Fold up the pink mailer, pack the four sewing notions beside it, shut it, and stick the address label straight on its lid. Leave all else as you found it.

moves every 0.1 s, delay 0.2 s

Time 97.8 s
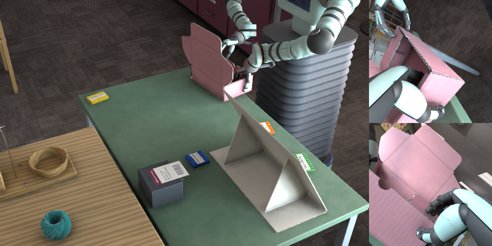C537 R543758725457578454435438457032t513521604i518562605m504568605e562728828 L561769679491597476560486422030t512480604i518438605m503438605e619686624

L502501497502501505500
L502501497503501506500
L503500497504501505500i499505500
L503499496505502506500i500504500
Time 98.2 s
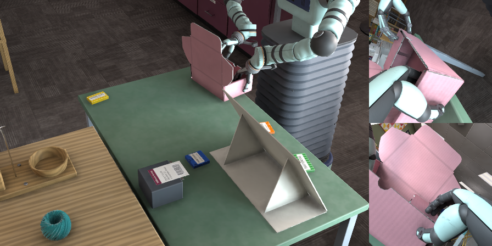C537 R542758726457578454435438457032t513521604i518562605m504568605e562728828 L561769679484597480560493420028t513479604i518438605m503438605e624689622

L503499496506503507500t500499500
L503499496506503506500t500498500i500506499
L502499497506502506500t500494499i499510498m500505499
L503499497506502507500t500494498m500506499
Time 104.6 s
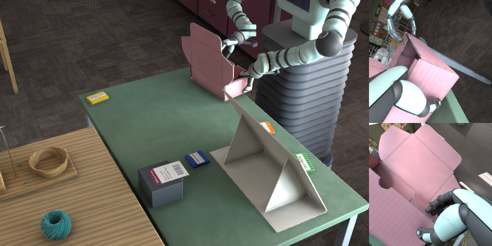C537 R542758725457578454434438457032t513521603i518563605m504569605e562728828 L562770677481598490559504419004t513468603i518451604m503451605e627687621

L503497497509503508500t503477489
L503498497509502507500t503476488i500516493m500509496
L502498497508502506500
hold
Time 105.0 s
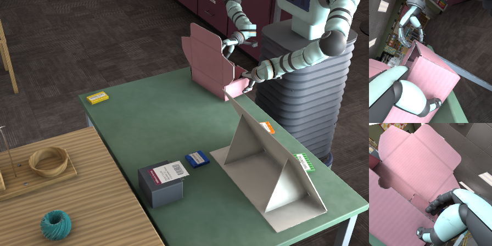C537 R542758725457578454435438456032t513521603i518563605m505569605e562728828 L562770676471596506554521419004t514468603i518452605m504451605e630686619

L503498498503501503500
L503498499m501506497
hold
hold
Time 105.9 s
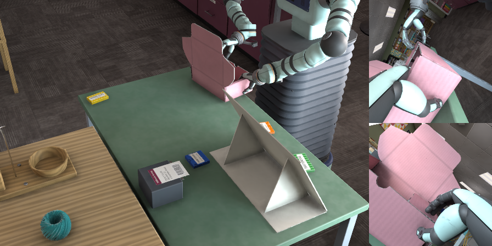C537 R542758725457578454434439456031t513521603i518562605m505568605e562728828 L562770676468595508553525419004t514470604i523454604m503453605e630686619

R491502493500509499500 L479497486502509501500t502473487i493515492
R492503493500509499500 L481497487502509501500
R494503494500508499500 L484497490500507501500
R497503497 L491499497490502505500
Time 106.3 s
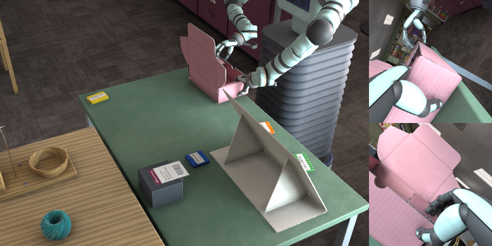C537 R539757722453578459430439464031t514520604i518561605m505567605e564733821 L554770670469594512544525414004t514470604i522454604m503453604e612675626

L498502503482497508500
L502504503486498506500
L501507502494500503500t502480492i496513494m501506498
L500511501t500494498i498505498m500503499
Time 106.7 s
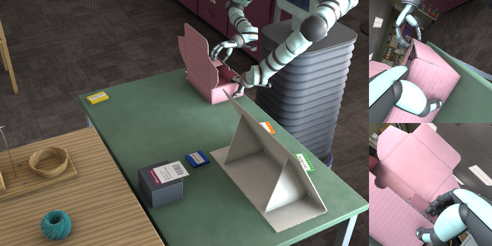C537 R538757720451578462428439467031t513520604i518561605m504567605e565735819 L550770668465594499542515410004t515469604i521453604m503452605e614676625

L500512501t500502500i500501499m500500499
L500512501t500502500i501500500m500499499
Lt500502500i501499500m500498500
Lm500498500
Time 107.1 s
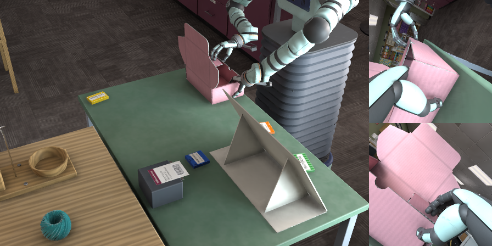C537 R538758720451578462428439467031t513521604i518561605m504568605e565735819 L551770669465594497542513410007t515471604i521452605m503451605e614676625

Lt500501500
hold
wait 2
R496501502503491497500t501500500i500498500 L501508501t498497500i496503500m500505500
R495500504506481495500t500496501i500502500m499497500 L501504501
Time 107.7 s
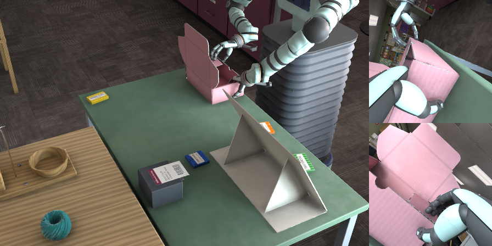C537 R538758720451578462428439467031t513521603i518562605m504568605e565735819 L551770669465594497542513410010t515472604i522451605m504449605e614676625

R494500504507478495500t500491501i500506500m500501500 L500504501i497499500m500505500
R494500505507477495500t499493500i500504500m500499500 Lt500497499i499502499m500501499
R495500506507476496500t500490500i500508500m500504500 L500504500t501486495i499509497m500504498
R495500506506476497500t500487500i500511500m500510500 Lt502476490i499516494m500507496
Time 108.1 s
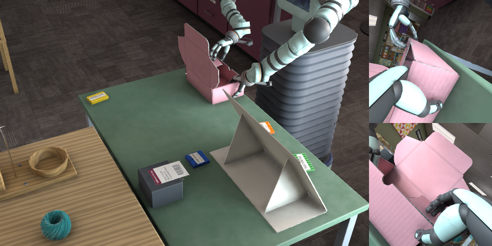C537 R537757721465584458438446444039t513515604i518565605m504568605e555724825 L551770669464593496542512410007t513472604i518451605m504452606e615676625

R494501507505476499500t500486500i500513500m500515500 Lt502474488i499516493m500508496
R494500507504476500500t500499500i500501500m500504501 Lt502474488i499516492m501509495
R493500507502476501500t499500500i500499500m500501501e485468503
R493500505500476501500t500501500m500496500e488475500
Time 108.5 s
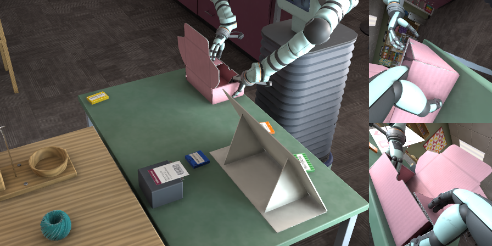C537 R536758724482588456462452421064t513502604i518577605m504580605e544707831 L551770669464593496542512410004t514470604i519454605m503453605e616677625

R493500502498476501500m500497500 Lm500509496
R492500499496476502500t500501500i500498500
R492500498495476502500t500503500i500497500m500499500e515531498
R493500496495476501500t500501500i500499500m500498500e513535490
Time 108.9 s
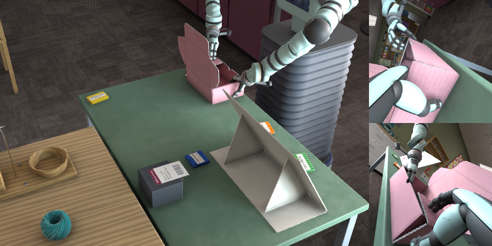C537 R533758725496587450495450413061t513503604i518576605m503577605e540698832 L551770669464593496542512410004t513470604i514454604m504453605e616677625

R494500494498476501500m500498500e504527479
R497498489500477501500t500497500i500502500m500501500e496518472
R502497484502483502500m500501500
R506497482504490502500i501502500
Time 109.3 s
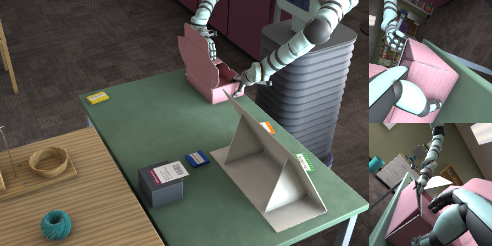C537 R530757722516584448530446422059t512504604i517575605m503575605e544712825 L551770669464593495542511410004t513470604i514454604m504454605e616677624

R507498487506496504500i501502500m500501500
R507500493507499505500t500501500i500500501m500499500
R503502496507501506500i500499500
R500504497507501506500t500501500i500497500m500497500
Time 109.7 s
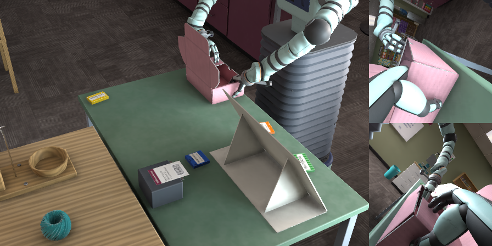C537 R533757717516588455539452421063t512501604i518577605m503577605e540711819 L551770669464593495542511410004t513470604i514454604m504454605e616677624

R498505496508501506500t501507500i500496500m500498500
R498505496508501507500t501508500
R497506496508501507500t500509500i499496500m500497500
R497507496509501508500i499495500m500497500
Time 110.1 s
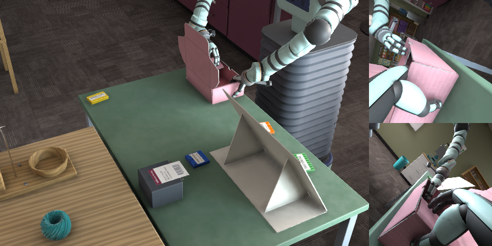C537 R532759716507593465542465416059t513504604i518575605m503575605e537706816 L551770669464593494542511410004t513470604i514454604m504454605e616678624

R497508497510501509500t499507500i500495500m500497500 Lt502474487i502516492m500507496
R497508497510500509500t499507500i500495500m500497500
R496508497509500508500t499507500i500495500m500497500e491485484
R496508497508501508500t499507500i500495500m500497500 Li499514494
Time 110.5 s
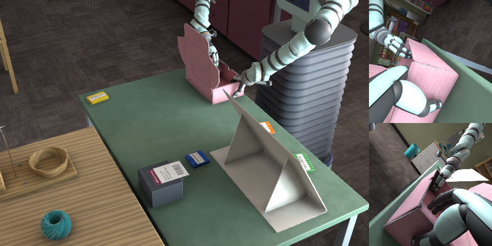C537 R530763715494598480545485412050t513508604i518571605m503572605e531698810 L550770669464593494542511410004t513470604i518454604m504454605e616678624

R496508498507501508500t499507500i500495500m500497500
R496507498508500508500t499507500i500495500m500497500
R497507499508500506500t500508499i499495500m500497500
R499507500507500504500t500509499i499494500m500496500
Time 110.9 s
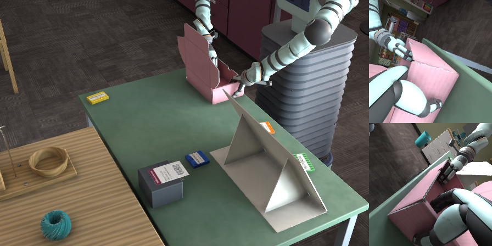C537 R527767715482598491545500411043t513512605i518567605m504568605e529693804 L550770669464593494542511410004t514470604i518454605m504454605e616678624

R500506501507500504500t500510498i500493499m500496499
R501506501508500504500t500511498i500493499m500495499
R501505500505501503500t501505500i500497500m500498500
R501505499502503501500t501503500i500499500
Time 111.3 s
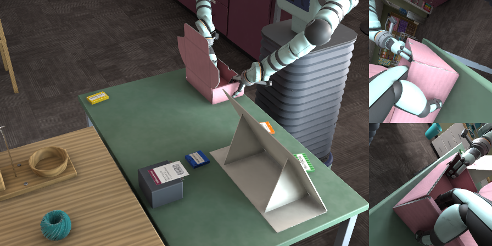C537 R527769716476597502544513411032t512518604i518562605m504563604e528691800 L550770669464593494542511410004t514470604i518454605m504454605e616678624

R500505499501503501500m500501500
R501505500500501502500
R501504500
R500504501498500501500
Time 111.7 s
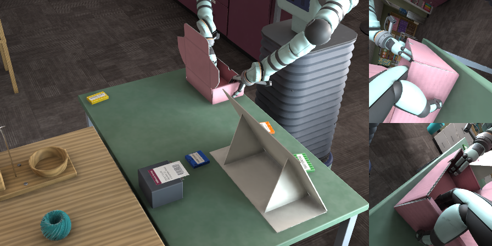C537 R526769716475597504542515410032t512517604i518562605m504563605e528691799 L550770669464593494542511410004t514470604i518455605m504454605e616678624

R500504501496499500500
R500503502495499499500
R500503503494499499500
R500502503493499499500
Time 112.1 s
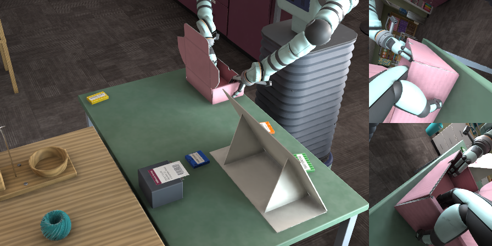C537 R526769716475597498543510410032t512519604i518563605m504563605e528692802 L550770669464593494542511410004t514470604i518454605m504454605e616678624

R500500503492498499500t501504500i500496500m500497500
R499499503491498498500i500495500 Lm500506497
R499498504491498498500t501505500
R499498504491498498500t500506499i500494499m500497500
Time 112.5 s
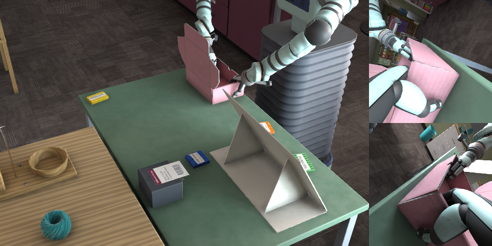C537 R526770717477597488546500411028t513521604i518562605m504562605e529694806 L550770669464593494542511410004t514470604i518454605m504454605e617678624

R499499504491498498500t500506499i499492499m500495500
R498499504491497497500t500507498i499490498m500494499
R498499504491497497500t500507499i499489498m500494499
R499499504491498498500t501507498i500489497m500493498
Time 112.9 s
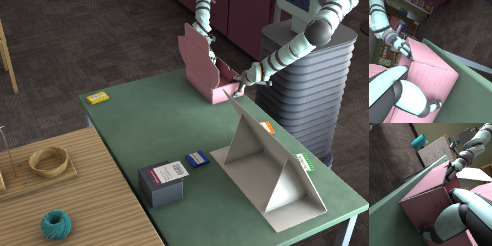C537 R526769718481595475548487413024t513525603i518561606m504561606e532698812 L550770669463593494542511410004t514470604i518454605m503454605e617678624

R499499504491498498500t501508498i500488497
R499499504492497498500i500487497m500492497
R499499503495498498500t500509498i500486497m500492497
Rt500510497m500491497
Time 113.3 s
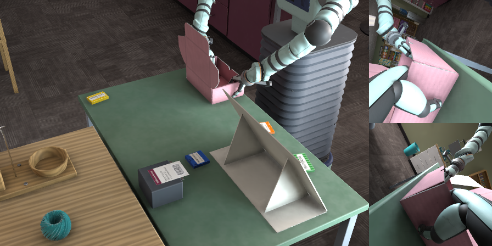C537 R526769718487591461551473419022t514526603i518561605m503561606e538708817 L550770669463593494542511410004t514470604i518454605m503453605e616678624

Rt500511497i499485496
hold
R499498501t500509497i499488497m500493498
R500496498504501496500t500503499i500496499m500498499
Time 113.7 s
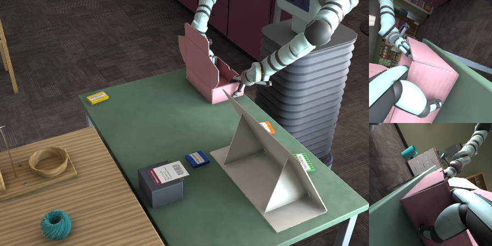C537 R526769719488591460552471419021t514526603i518561606m503560605e539709818 L550770669463593494542511410004t514470604i518454605m503453605e616678624

R502494495510502493500t500499500i501501500m500501500
R503496494512502497500t500499500i501502500m500502500
R503500493512503503500t500499500i500503500m500503500e483473480 Li498515492
R503503494514503506500t500501500e482468475
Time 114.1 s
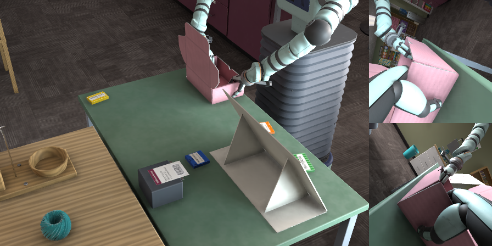C537 R526769718492595471548479415027t513522604i518562606m503561605e534703813 L550770669463593494542511410004t514470604i518454605m503453605e617678624

R503503495515503507500t500503499
R503503496516504508500t500505499
R502503497515504508500t499500500m500497500
R501501498509502505500t500508499i499493499m501496499
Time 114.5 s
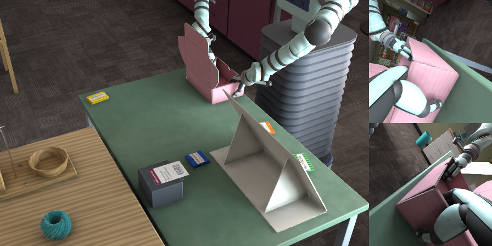C537 R526770717482598490545499411032t513519604i518564606m503563605e529693805 L550770669463593494542511410004t514470604i519454604m503454605e617678624

R500500500t501518496i499485497m501492498
Rt503527491i499479495m501489497
Rt503522492i499479494m500488496
R501500500499500499500m500490497
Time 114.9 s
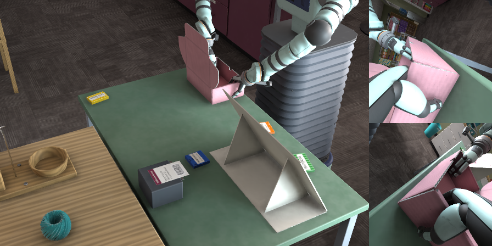C537 R526771717477597499543510410024t513525603i518562605m504562605e527687799 L550770669463593494542511410004t513471604i519455604m503454604e617678624

R501498500496499497500i500486496m500494498
R500497501493498496500t502519492i500491497m500498499
R499497502491498495500t502522491i500488496m500495499
R499498503490498495500i500487496
